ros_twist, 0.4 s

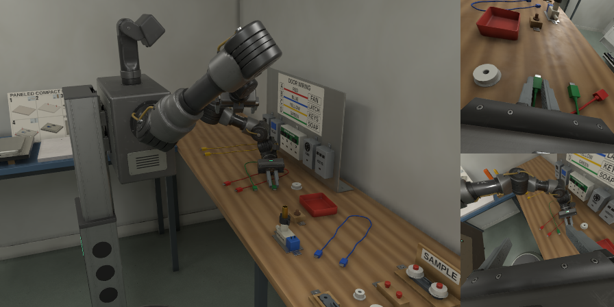R 375 -85 1209, 22 76 -61, 95 -31 -5, 110. L 596 35 837, -28 -81 -51, -95 32 0, 17. Base. Camera -172 -1363 1568, 36 87 -35, 92 -39 -2

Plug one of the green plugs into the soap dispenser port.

right_twist: {linear: {x: 0.000, y: 0.000, z: 0.000}, angular: {x: 0.00, y: 0.00, z: 0.00}}
right_gripper: {position: 0.110}
left_twist: {linear: {x: 0.000, y: 0.003, z: 0.030}, angular: {x: 0.00, y: 0.00, z: 0.00}}
left_gripper: {position: 0.000}
cmd_vel: {linear: {x: 0.000, y: 0.000}, angular: {z: 0.000}}
